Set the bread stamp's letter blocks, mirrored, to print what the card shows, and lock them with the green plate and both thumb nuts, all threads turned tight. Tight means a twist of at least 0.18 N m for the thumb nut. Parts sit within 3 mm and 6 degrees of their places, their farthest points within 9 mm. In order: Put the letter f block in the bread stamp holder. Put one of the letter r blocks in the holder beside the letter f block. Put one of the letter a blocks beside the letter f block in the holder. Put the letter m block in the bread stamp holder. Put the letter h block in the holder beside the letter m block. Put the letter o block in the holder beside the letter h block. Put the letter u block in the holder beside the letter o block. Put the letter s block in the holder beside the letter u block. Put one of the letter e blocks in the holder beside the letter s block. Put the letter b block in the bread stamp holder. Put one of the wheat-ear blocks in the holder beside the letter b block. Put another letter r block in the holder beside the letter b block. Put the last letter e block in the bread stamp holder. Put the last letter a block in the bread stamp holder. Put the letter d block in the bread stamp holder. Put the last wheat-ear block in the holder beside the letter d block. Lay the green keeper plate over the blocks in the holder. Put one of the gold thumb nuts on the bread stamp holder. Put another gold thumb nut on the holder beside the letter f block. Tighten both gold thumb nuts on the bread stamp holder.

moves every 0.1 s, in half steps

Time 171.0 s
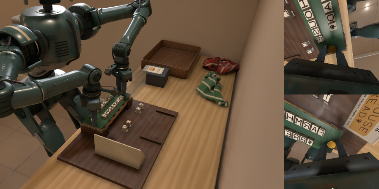C534 R464657430499600501538501407031e412595377 L488657487500600499431500572031e508572553

R500500500500390500500 L500500500500390500500
R500500500500390500500 L500500500500390500500
R500500500500390500500 L500500500500390500500e493482493
R500500500500388500500 L500500500500388500500
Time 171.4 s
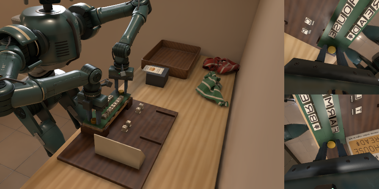C534 R464657430499600501594501466031e412594377 L488657487500600499400500497031e506569551

R500500500500390500500 L500500500500390500500
R500500500500388500500e502494502 L500500500500388500500
R500500500500390500500 L500498500500390500500
R500498500500390500500 L500500500500390500500e491478491
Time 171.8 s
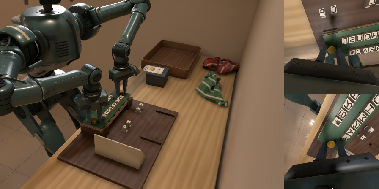C534 R464657430499600501589500546031e412593377 L488657487500600499435500424031e505566550

R500500500500390500500 L500500500500390500500
R500502500500390500500 L500500500500390500500
R500500500500398500500 L500500502500398500500
R500500500500436500500 L500500502500436500500
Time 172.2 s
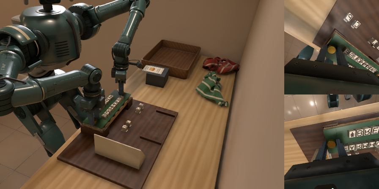C534 R464657430499600501528499596031e412594377 L488657487500600499510499401031e503561548

R500500500500476500500 L500500500
hold
L500500500500500500500
hold
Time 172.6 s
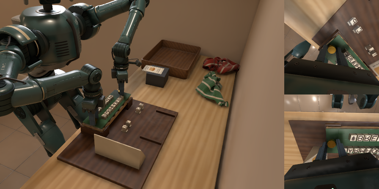C534 R464657430499600501517499598031e412594377 L488657487501600499520499402031e503561548

R500500500500508500469 L500500500500508500469
R500500500500548500500e500494500 L500500500500546500500e502502502
R500500500500588500500 L500500500500588500500
R500500500500608500500 L500500500500608500500
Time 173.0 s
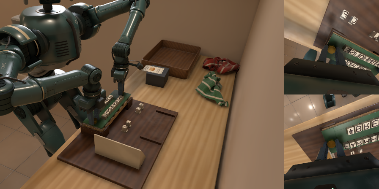C534 R464657430499600501558500582025e412593377 L488657486500600499476499403024e504562548

R500500500500610500500 L500500500500610500500
R500500500500610500500e502500500 L500500500500612500500
R500500500500610500500 L500500500500610500500
R500500500500612500500 L500500500500610500500
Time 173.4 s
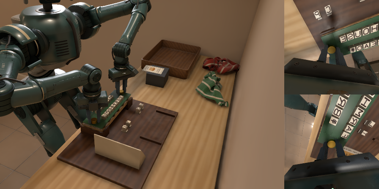C534 R464657430499600501599501512025e412594377 L488657486500600499412500452024e506567550

R500500502500612500500e502500500 L500500500500612500500
R502500502500610500500 L500500500500610500500
R502500502500610500500 L500500500500610498500e500506502
R502500502500612500500e502500500 L500500500500610498500
